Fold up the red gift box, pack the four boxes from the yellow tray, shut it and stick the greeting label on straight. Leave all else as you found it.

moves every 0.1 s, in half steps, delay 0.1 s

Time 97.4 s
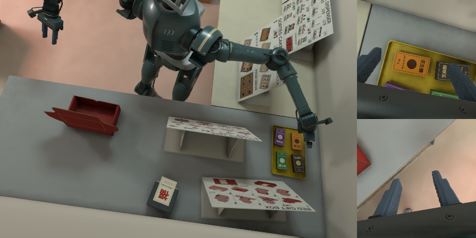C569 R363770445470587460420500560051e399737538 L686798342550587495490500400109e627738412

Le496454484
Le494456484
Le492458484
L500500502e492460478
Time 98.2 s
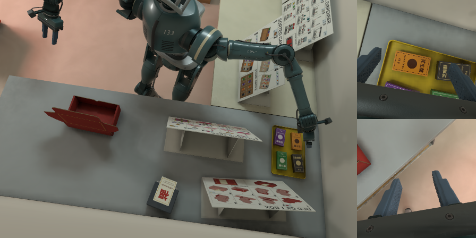C569 R363770445470587460420500560051e399738538 L685798342550587495490500400109e624721405

hold
L500536502
L500572502502500500500
L498594498
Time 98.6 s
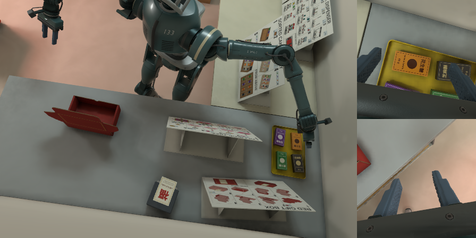C569 R363770445470587460420500560051e399737538 L685801342550587495490500400109e624722404

L498592498
L498578500
L500560502
L500538500e498524486
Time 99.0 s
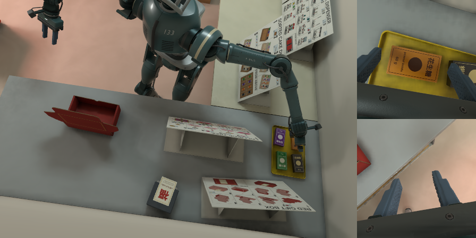C569 R364770445470587460420500560051e399737538 L685819342550587496490501400109e623729396

L500520500
hold
hold
hold
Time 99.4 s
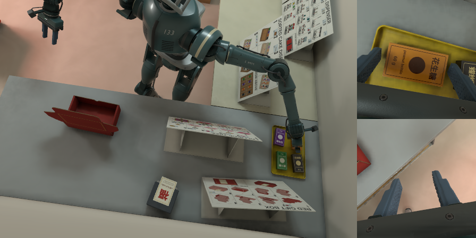C569 R364770445470587460420500560051e399737538 L685825342550587496490500400109e623732394

L500500500500500500471
hold
hold
hold
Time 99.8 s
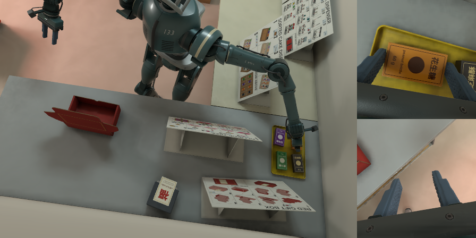C569 R363770445470587460420500560051e399737538 L685825342550587495490500400095e623732394

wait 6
L500498502
hold
hold
hold
L500466500
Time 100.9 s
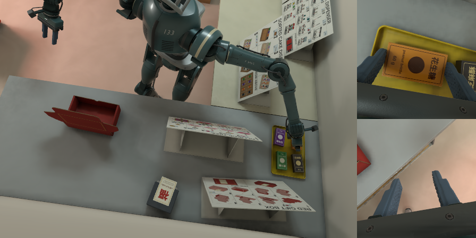C569 R363770445470587460420500560051e399737538 L685824342550587495490500400094e623732394

L498432500
L494404500500502500500
L486396498500506498500
L472394497500510498500e501446554
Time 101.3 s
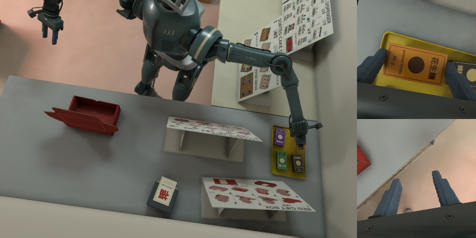C569 R363770445470587460420500560051e399737538 L685813342550587495490500401094e624726400

L458396497500516498500
L450400497498520498500
L446402497498520496500
L442404495498520498500
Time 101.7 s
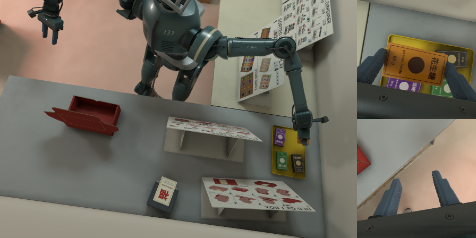C569 R364770445470587460420500560051e399738538 L677791342551586490480500402094e623714411

L440404495500522498500e485458548
L440404495500522498500e485464548
L440408495498522498500
L434416495498524498500
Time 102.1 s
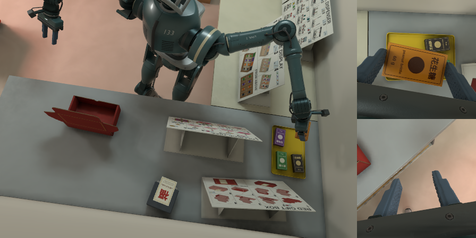C569 R363770445470587460420500560051e399737538 L665770341551584481465500406094e620704421

L426424493496528498500e491490544
L418434492494532496500e507526546
L414444490494534496500e521556542
L406454488492536496500e527574529
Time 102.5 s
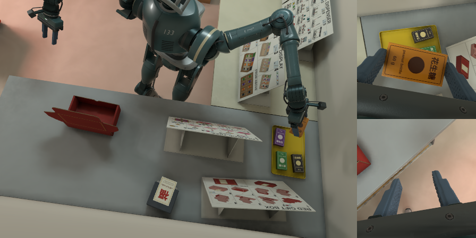C569 R363770445470587460420500560051e399737538 L652755340549583471450499413094e618702431

L398462486492540496500e528582513
L390470486490542496500e528590497
L386476484490544498500e528594481
L382478484490544498500e525596463
